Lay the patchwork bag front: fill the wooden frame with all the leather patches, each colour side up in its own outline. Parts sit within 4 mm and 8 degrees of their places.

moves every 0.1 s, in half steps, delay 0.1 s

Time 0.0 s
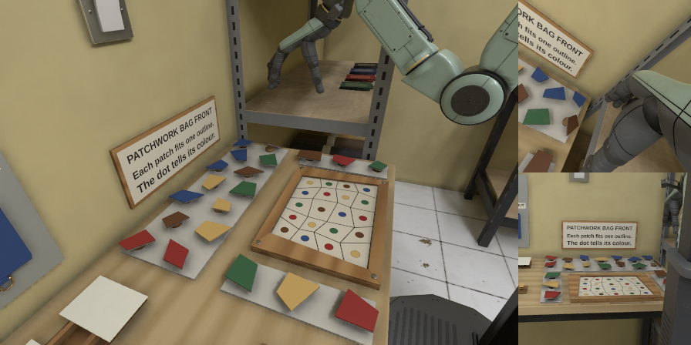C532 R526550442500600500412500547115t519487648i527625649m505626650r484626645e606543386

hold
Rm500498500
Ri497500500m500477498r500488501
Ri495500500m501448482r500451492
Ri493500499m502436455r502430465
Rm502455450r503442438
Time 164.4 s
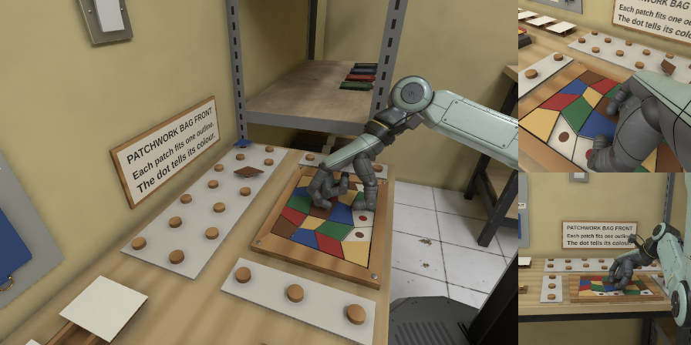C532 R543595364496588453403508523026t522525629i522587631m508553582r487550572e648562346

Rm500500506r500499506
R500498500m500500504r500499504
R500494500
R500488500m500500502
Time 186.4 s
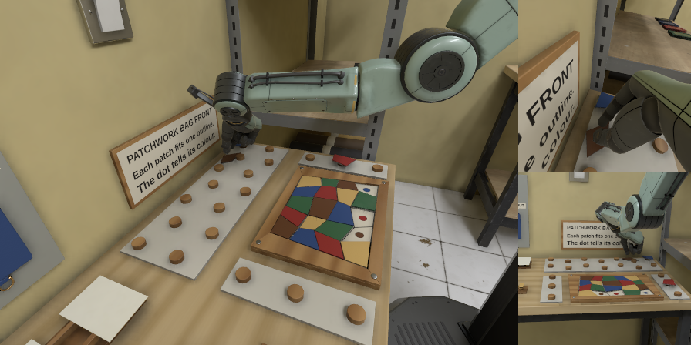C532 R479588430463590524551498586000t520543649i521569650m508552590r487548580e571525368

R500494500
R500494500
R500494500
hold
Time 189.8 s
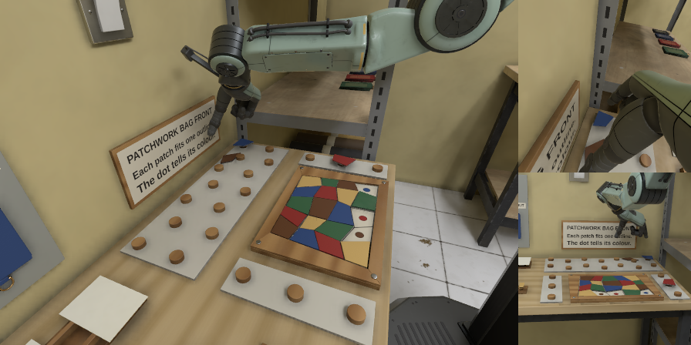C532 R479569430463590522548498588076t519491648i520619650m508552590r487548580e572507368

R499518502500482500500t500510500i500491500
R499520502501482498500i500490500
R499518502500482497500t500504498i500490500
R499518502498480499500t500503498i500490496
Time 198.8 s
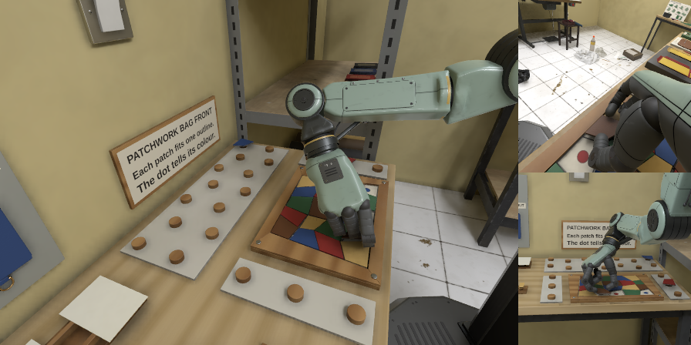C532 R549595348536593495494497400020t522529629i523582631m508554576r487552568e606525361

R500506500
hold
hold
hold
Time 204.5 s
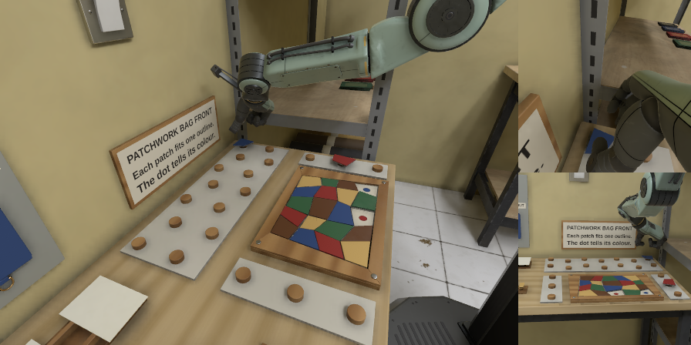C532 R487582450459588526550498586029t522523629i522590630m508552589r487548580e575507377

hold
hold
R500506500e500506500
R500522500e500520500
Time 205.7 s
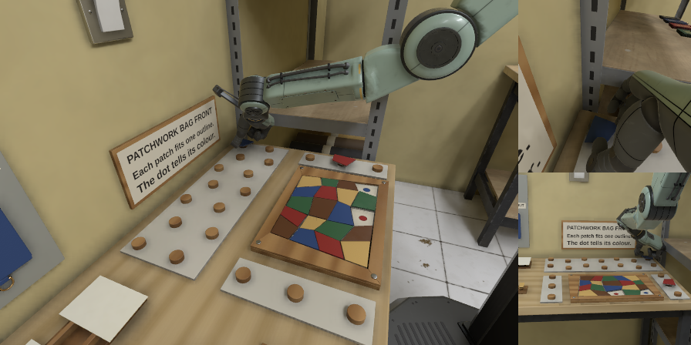C532 R488593450459588526550498587029t522523629i522590630m508552589r487548580e575518377

hold
hold
R498508499
R497516498499500502500
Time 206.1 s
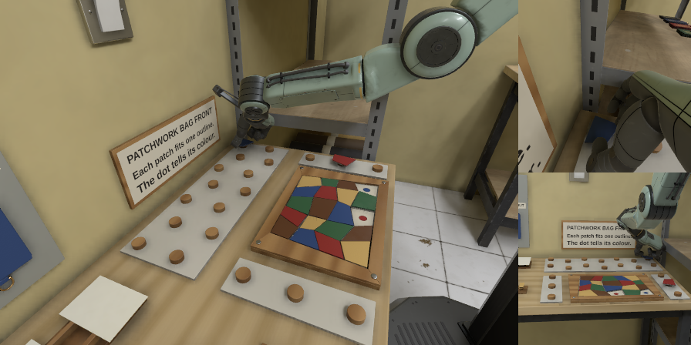C532 R487593450459588526550498587029t522523629i522590630m508552589r487548580e574518377

R497518498
R501516498
R501512498
R500508500t500501500i500498500
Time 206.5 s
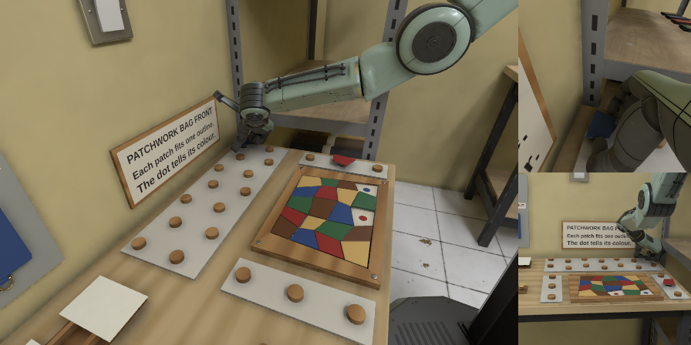C532 R487597450459588525550498587029t522523629i522590630m508552589r487548580e573516378

Rt500504500i500495500
hold
R500500500t500505500i501495500
Rt500504500i501495500
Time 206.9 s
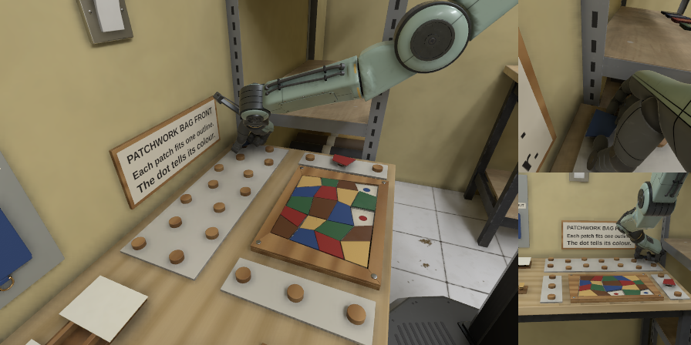C532 R487597450459588525550499587023t522526629i522585630m508552589r487548580e572516378

Rt500501499i500498499r500500499
Rt500503498i500496498m500500497r500500497
Rt501507497i501494497m500500496r500500496
Rr500500496
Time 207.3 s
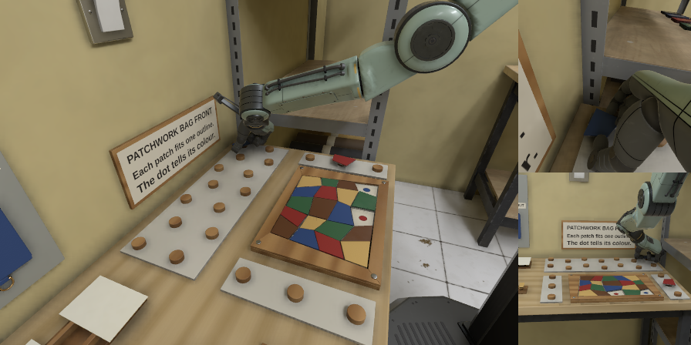C532 R487597450459588525550499587022t522527628i523584629m508552587r487548577e572516378

R500494500t501507498i501493498m500500496r500500497
R500488500i501493499m501500496r500500497
R500482500m501500496r500500497
R501476498498502499500t500507498m500500496r500501497
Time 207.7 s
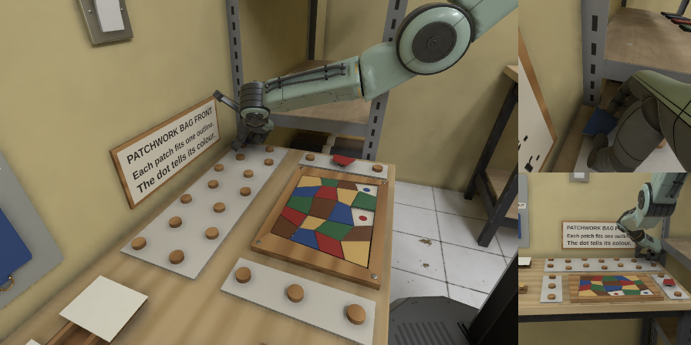C532 R487595450459588525550499587021t523528629i523583630m508552582r487548573e573517378

R506474492498504499500m500500496r500501497
R513476483500510500500
R526482460500520500500m500501497r500501497
R538488438501528498500
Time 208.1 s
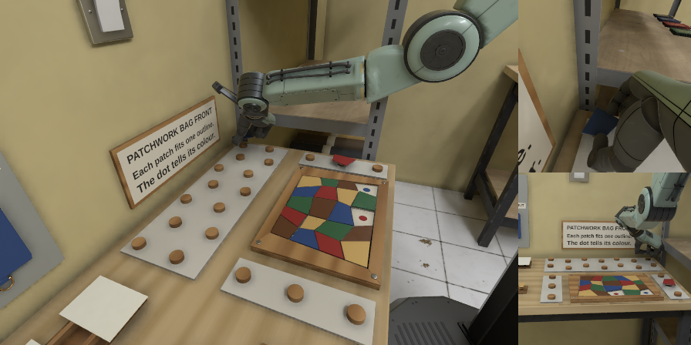C532 R490590445461588528557499582021t523528629i523583630m508553578r487550570e577520374

R547494423501534498500
R551500418500538500500m500501499r500502499
R549508419500538500500
R545514426500534497500
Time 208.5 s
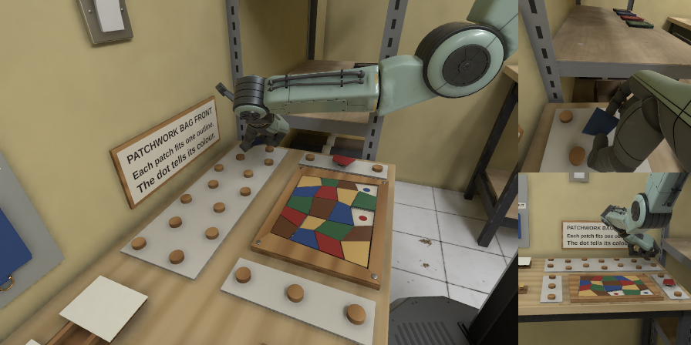C532 R501589428470588538577499564022t523528629i523583630m508554576r487552568e579524366

R531518446500526497500
R519522469498516499500
R509516485498508499500
hold
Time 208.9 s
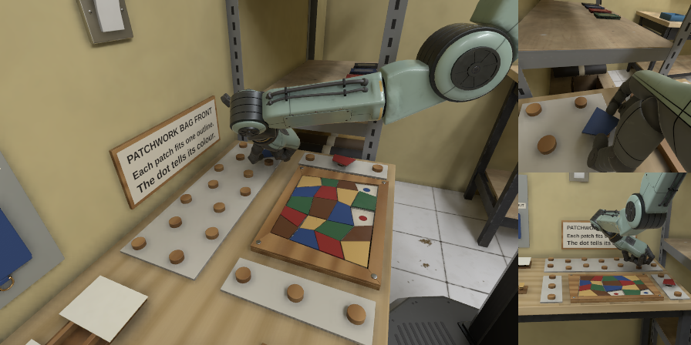C532 R506593420476588541585498553022t523528629i523583630m508554576r487552567e578523363

hold
hold
R502506501497492500500
R503512500492484501500
R506514499492482501500
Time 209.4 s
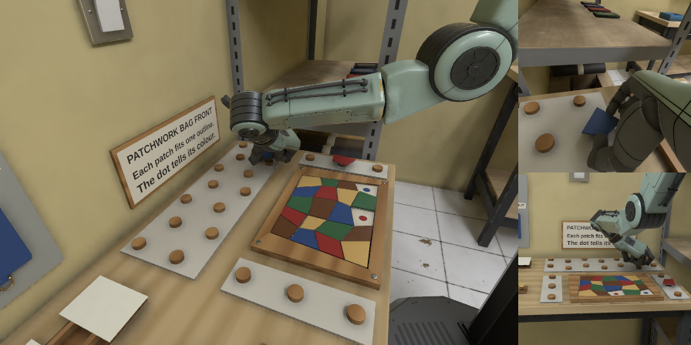C532 R507594420474589538582499557022t523528629i523583630m508554576r487552567e581525363

R504510501493482502500
R503510500
R500508500
R498506499
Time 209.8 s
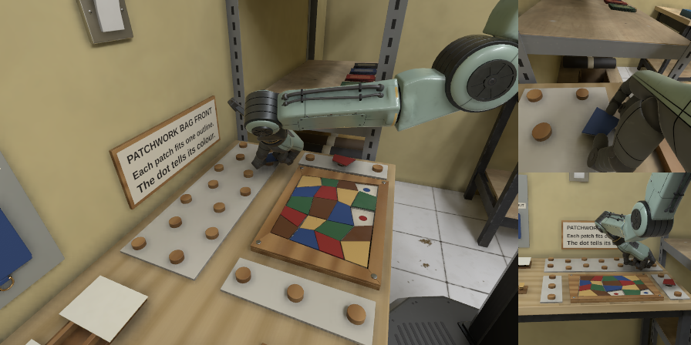C532 R507597420470590532577503564022t523528629i523583630m508554576r487552567e585527363

hold
hold
hold
hold
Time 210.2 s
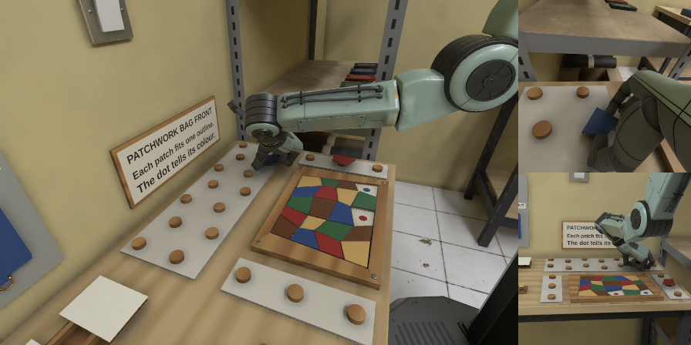C532 R507597420470590532577503564022t523528629i523583630m508554576r487552567e585527363

Rt500505498i501495498
Rt500502500i500498500
Rt500499500i500501500
hold
Rt500499500i500501500
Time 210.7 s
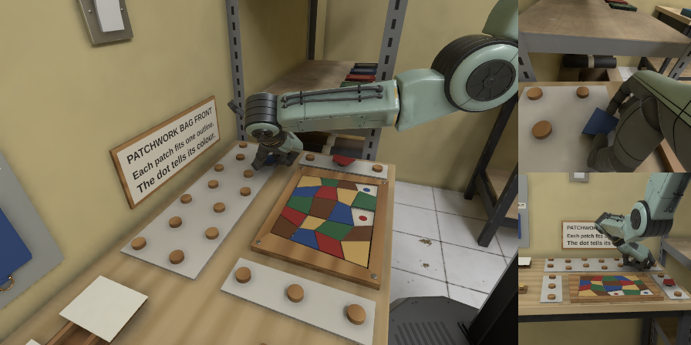C532 R507597420470590532577503564023t523527629i522585630m508554576r487552567e585527363

Rt500499500i500501500
Rt500496500i500503500
Rt499494500i499505500m500499504r500498503
Rt499497500m500499507r500497507
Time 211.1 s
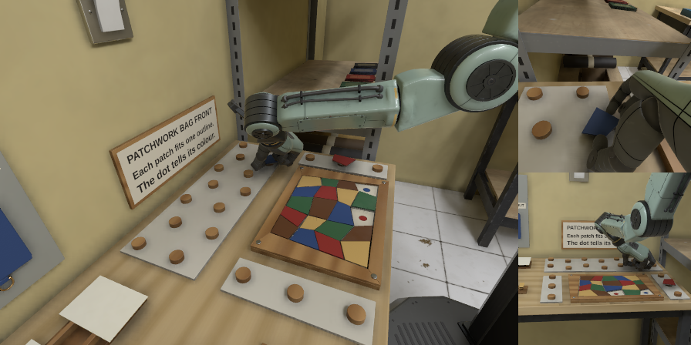C532 R507597420470590532577503564027t523524629i522587630m508554576r487552568e585527363

Rm500500507r500497508
R500498500m500500507r500499507
R500494500m500499506r500500505
R500492500m500499505r500500503
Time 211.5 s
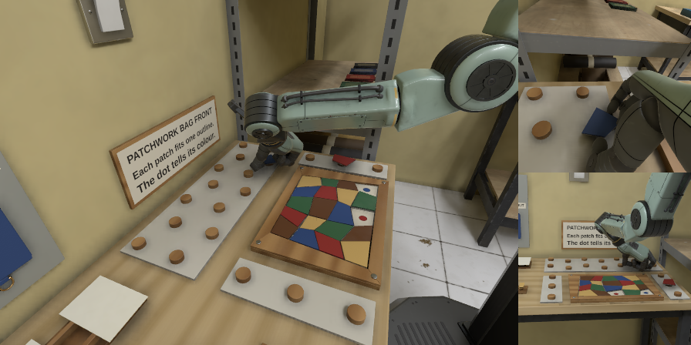C532 R507597420470590532577503564030t522522629i522590630m508553585r487549577e585527363

R500486500r500500502
R500484500498498499500t500501500i500498500m500500502
R502488501498492499500t500502500m500500501
R502494501497482498500t500504500i501496499m500500498r500500498
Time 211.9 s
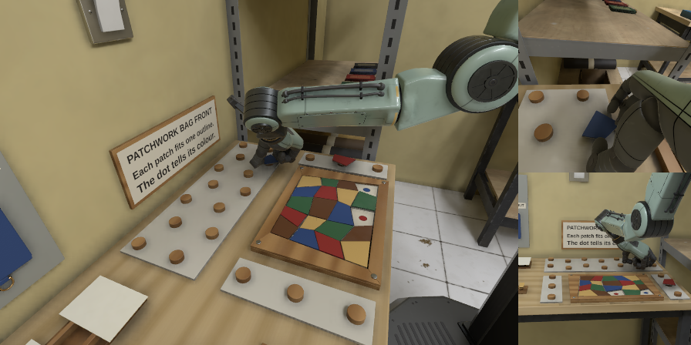C532 R507594420470590531576503565029t522523629i522589630m508552589r487549579e587528363

R499496504494464495500t500499500i500499500m499500500r500499500
R500494507492448494500t500500499m500500501r500500501
R500494507490440493500
R500494507492436491500
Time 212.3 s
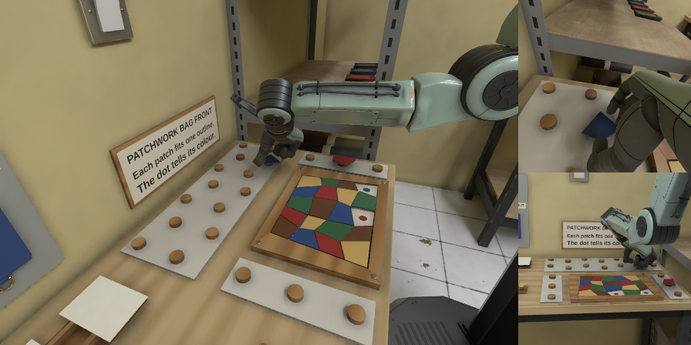C532 R507593420467593513547505588027t522524628i522588630m508552590r487549580e598533363

R497494508492436491500
R497496508495438491500
R495496506496440489500
R496498505497440488500
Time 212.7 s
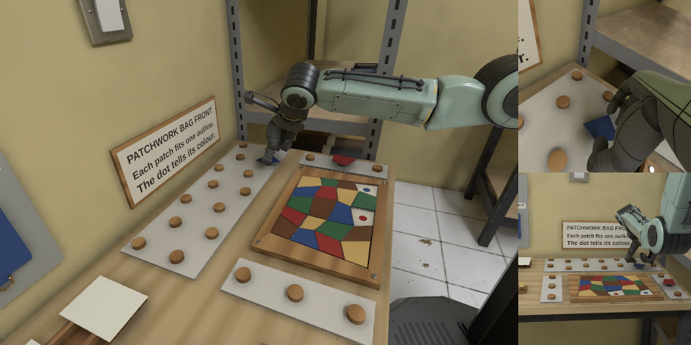C532 R506592421471596496508507599027t522524628i522588630m508552590r487549580e606536364

R496496505499448492500
R499498504499466494500
R500500503500482497500
hold
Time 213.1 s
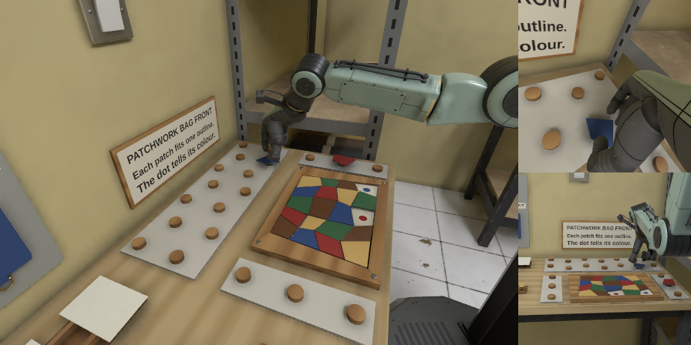C532 R506592421481597486476509597027t522524628i522588630m508552590r487549580e607536366

hold
R500508497500500500500
R500518497500498500500
R498520499
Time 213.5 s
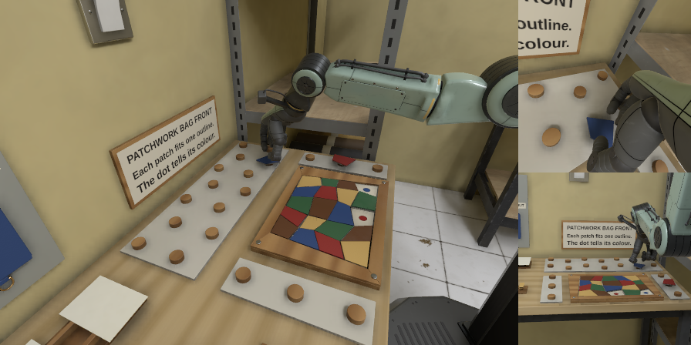C532 R506593421481597486474509596027t522524628i522588630m508552590r487549580e607536366

R500516500
R500510500
R500508500
hold
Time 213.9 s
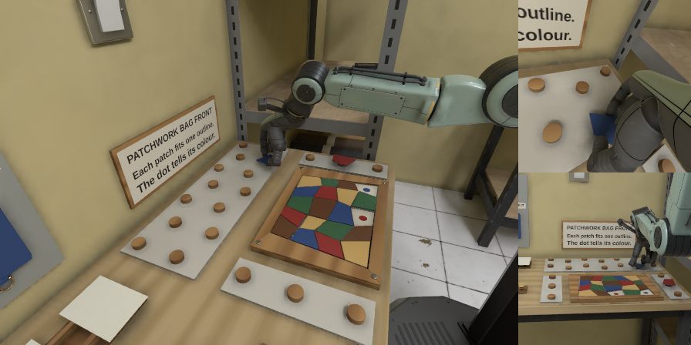C532 R506596421481597486474509596027t522524628i522588630m508552590r487549580e607536366

hold
Rt500501500i500498500
Rt500504500i500495500
Rt500504500
Rt500504500i500495500
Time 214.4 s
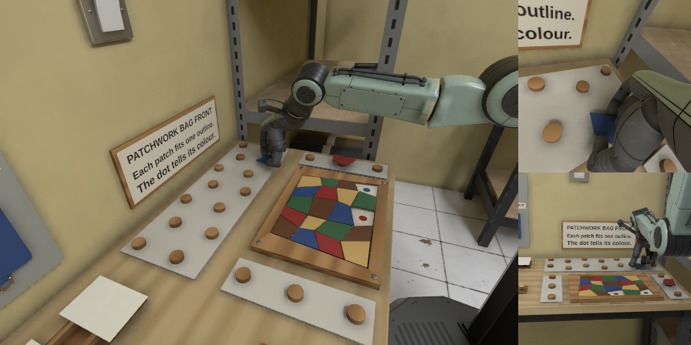C532 R506596421481597486474509596022t522527628i523584630m508552590r487549580e607536366

Rt500503500i500496500
Rt501500500i500498499m500500499r500500499
Rt501503499i501496498m500500496r500500496
Rt501505498i501495497
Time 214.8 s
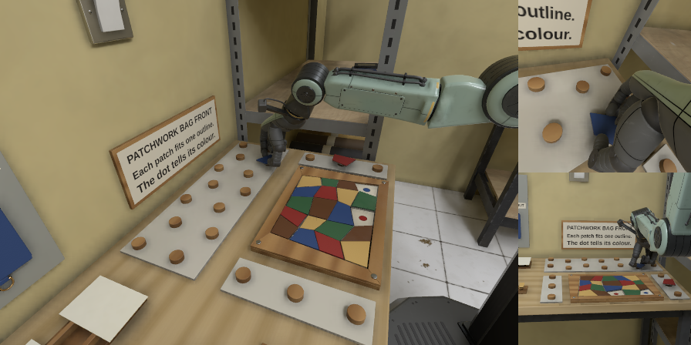C532 R506596421481597486474509596021t522527629i523582630m508552589r487549579e607536366

Ri501495498m500500496r500500496
R501494498t500507498i501494499m500500496r500500497
R500488500m500500496r500500497
R500480500m500500496r500500497
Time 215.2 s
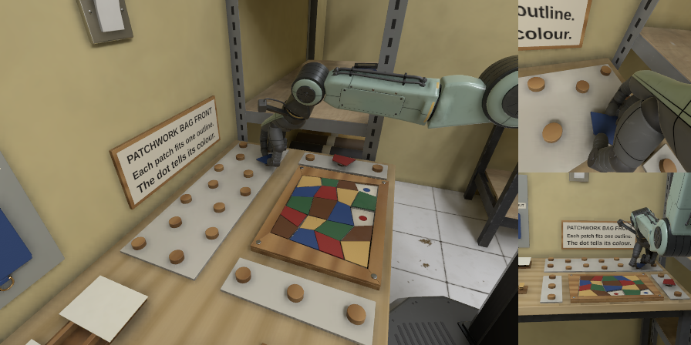C532 R506595421481597486474509596019t522529629i523581630m508552583r487549574e607536366

R500476500t500507497i501493498m500500496r500501497
R500484500m500500496r500501497
Rm500500497r500501497
Rm500501497r500501497
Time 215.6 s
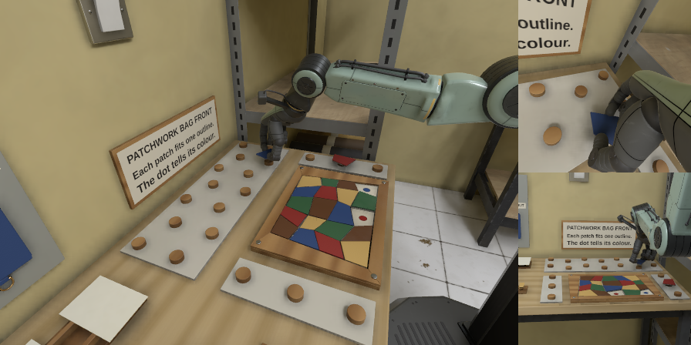C532 R506592421481597486474509596019t522529629i523581630m508553578r487550570e607536366

hold
B499500500
Rm500501499r500501499 B491500500
B478500500
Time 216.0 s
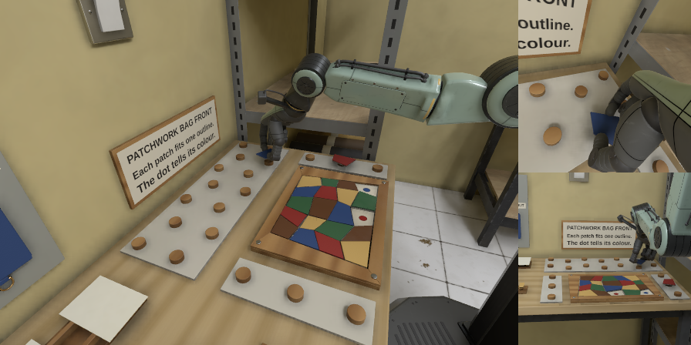C532 R507592421481597486474509596020t522529629i523581630m508554576r487551568e609536366

R506496499502500501500 B465500500
B459500501
B460500501
R500500500 B468500500
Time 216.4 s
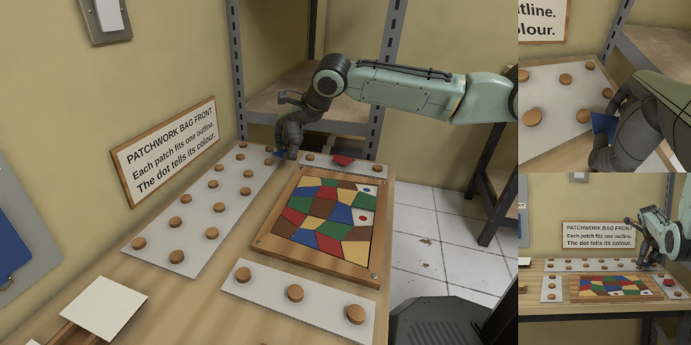C532 R522591421481597487474508596020t522529629i523581630m508554575r487552567e625536366

B481500500
hold
hold
hold
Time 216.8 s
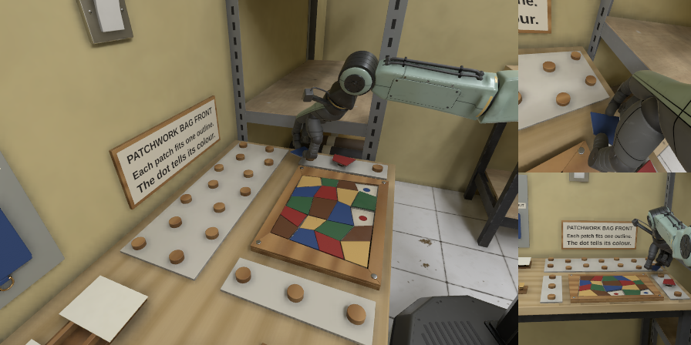C532 R529592421480597487474508596020t522529629i523581630m508554575r487552567e630536366

Rt501508496i501494499
hold
hold
hold
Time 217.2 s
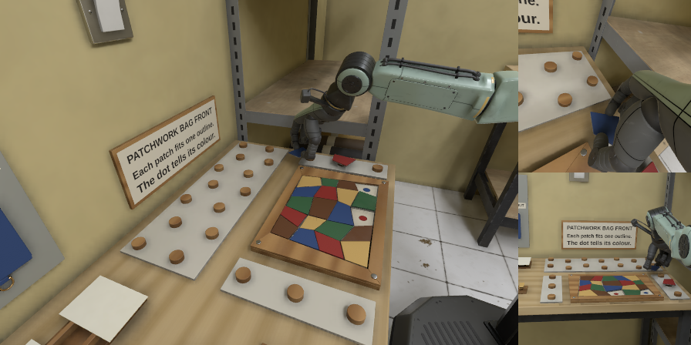C532 R529592421481597487474508596020t523529629i523582631m508554575r487552567e630536366

hold
R507492490500506500500
R521484479500514500500
R540486458500528500500
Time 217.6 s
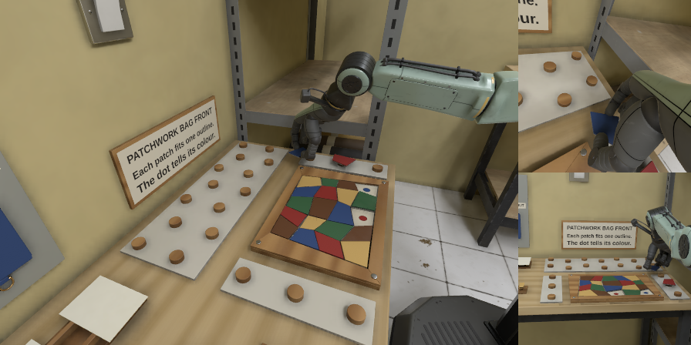C532 R530590419480597488479508597020t523529629i524582631m508554575r487552567e632537364

R556492440500542500500
R566498427498550499500
R573500422498554499500
R575504419500556497500
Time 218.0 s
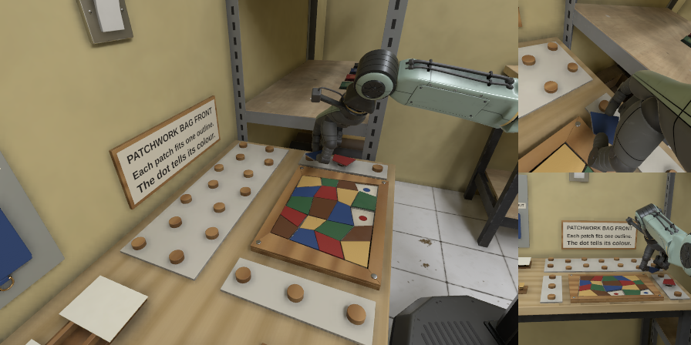C532 R544589405476597495514508599020t523529629i524582631m508554575r487552567e641539358

R574510420500556497500
R569514424498554499500
R562516432497548498500
R544518453497534498500
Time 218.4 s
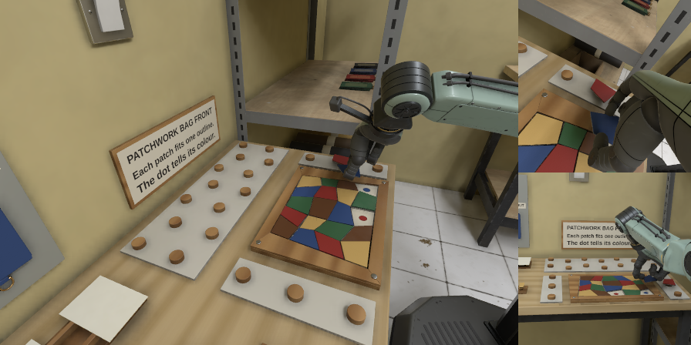C532 R558591390476597504548508587020t523529629i524582631m508554575r487552567e646540354

R526520472497520498500
R513514487
R504506495500502497500
hold
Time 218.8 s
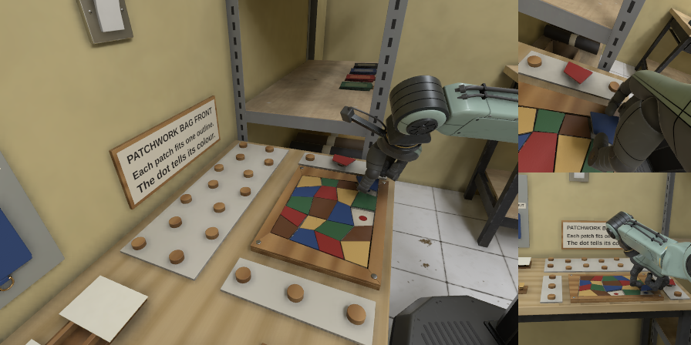C532 R563594385477597507559508580020t523529629i524582631m508554575r487552567e647540354

R498500499498500499500
hold
R499500502
R499504502504496495500
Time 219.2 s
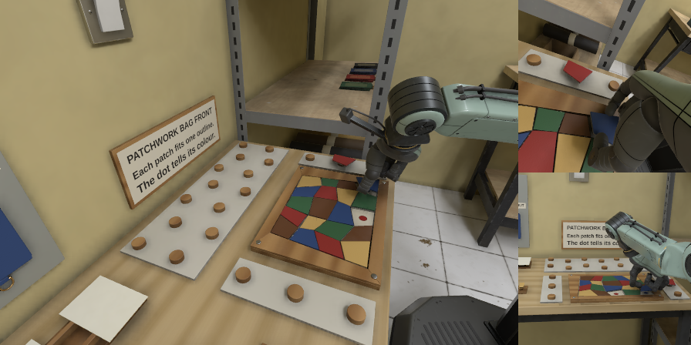C532 R563594385478597506559508580020t523529629i524582631m508554575r487552567e646540354

R499508502506494492500
R497508500505496494500
R499506502
R500504500
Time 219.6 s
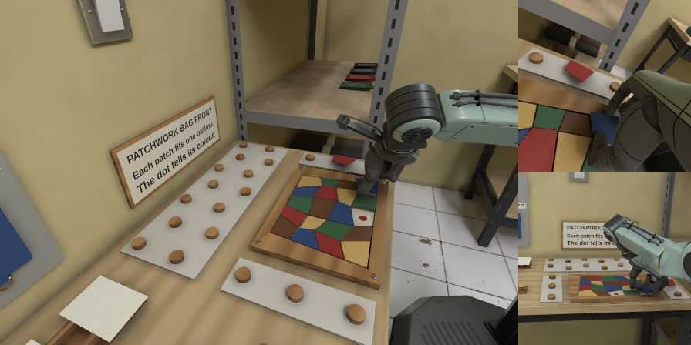C532 R562596385482598509557503582020t523529629i524582631m508554575r487552567e645540354

hold
hold
hold
hold
R502500501
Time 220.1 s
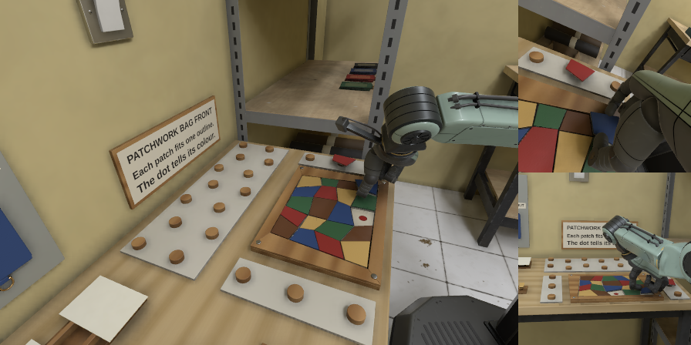C532 R563596385482598509557503582020t523529629i524582631m508554575r487552567e645540354

hold
hold
hold
Rt500504498i500496499
Rt501500500i500499500
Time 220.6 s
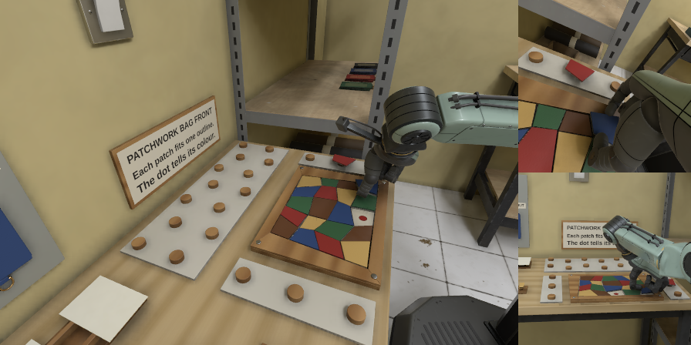C532 R563596385482598509557503582020t523529629i523582631m508554575r487552567e645540354

Rt500499500i500501500
hold
Rt499499500i500501500
Rt500498500i500501500
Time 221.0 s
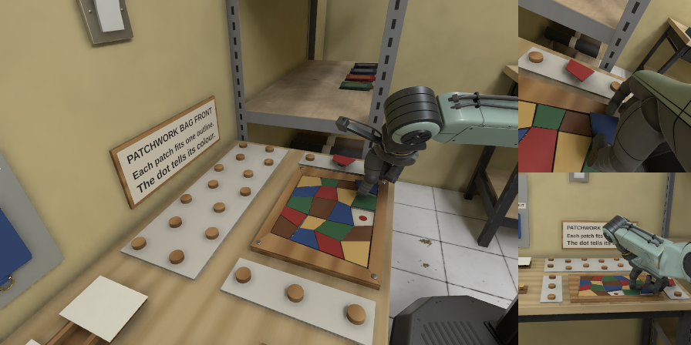C532 R563596385482598509557503582022t523528629i523584631m508554575r487552567e645540354

Rt500495500i500505500m500500501r500500501
Rt499496499i499505499m500499506r500498506
Rm500499507r500497508
Rm500500507r500497508
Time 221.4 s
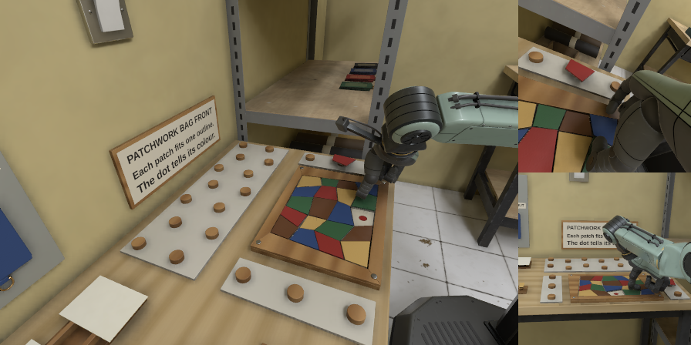C532 R563596385482598509557503582028t522524629i523588630m508553581r487549573e645540354

R500498500m500500507r500499506
R500494500m500499506r500500504
R500488500m500499505
R500484500
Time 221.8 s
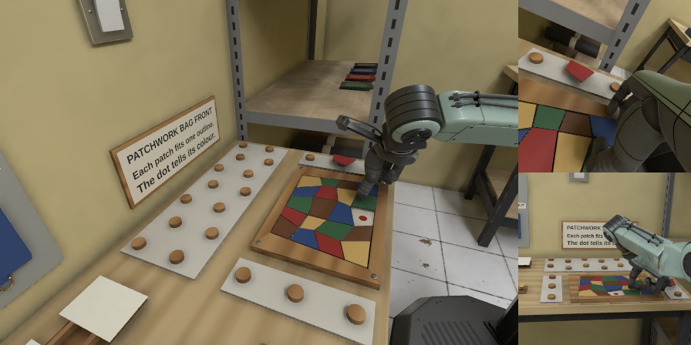C532 R563595385482598509557503582028t522523628i522589630m508552589r487548579e645540354

R499480504t500501500r500500501
R496478515t500503500i500497500m500500499r500500499
R492478534501502496500t500501500i500499500m499500500r500500501
R486482557499504492500t500502500i500498500r500500501
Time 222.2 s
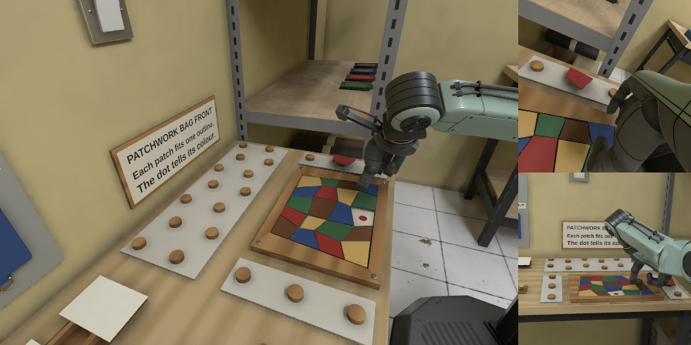C532 R562590389483598509558502582025t522525628i522587630m508552589r487548579e643539354

R483488575497506490500t501500500i500500501m500500501r500500501
R480494585497506490500
R481500587500506490500
R482504582500506490500
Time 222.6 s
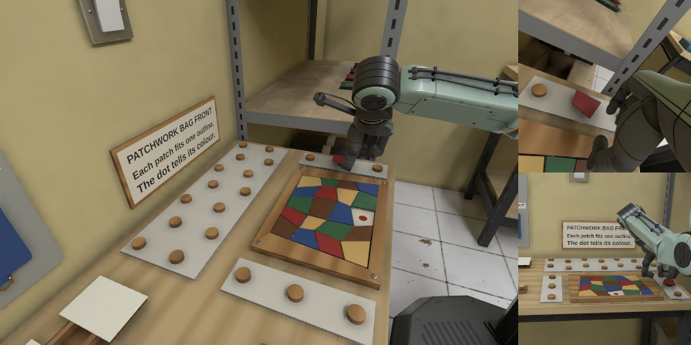C532 R558589407491599507561500579025t523525629i522587631m508552590r487548580e632537359

R486510565499504492500
R491516541
R495516519t499500500
R498508506
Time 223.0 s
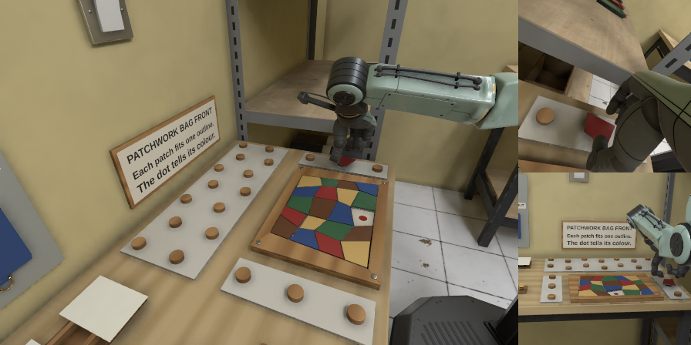C532 R556592417495600506563498578025t522525629i522587631m508552590r487548580e626535363

R500502500
R500500500500500500500
hold
R500504500
